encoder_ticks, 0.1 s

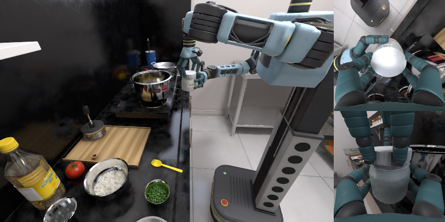R joints -7 37 -22 117 115 -29 6, 440 -47 207, 47 88 -1, 88 -47 0, 71, tips 19 -43 130, 19 45 132, -19 45 131, -19 -43 131. L joints 104 8 -99 85 -76 84 124, 445 -44 262, 0 0 -100, 67 75 0, 61, tips 19 37 130, 19 -40 131, -19 -38 131, -19 35 131. Torso joints 796. Base. Camera 291 756 535, 29 -79 -54, -95 -31 -5
1969,2472,1793,3375,3356,1718,2118,71,19,-43,130,19,45,132,-19,45,131,-19,-43,131,3227,2134,926,3010,1185,3009,3454,61,19,37,130,19,-40,131,-19,-38,131,-19,35,131,796,0,0,2048

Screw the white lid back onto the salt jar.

1968,2472,1797,3377,3360,1715,2116,56,19,-11,124,19,-3,118,-19,-2,118,-19,2,118,3207,2138,946,3011,1164,3025,3109,47,19,10,124,21,4,117,-17,5,117,-17,-5,117,796,0,0,2048
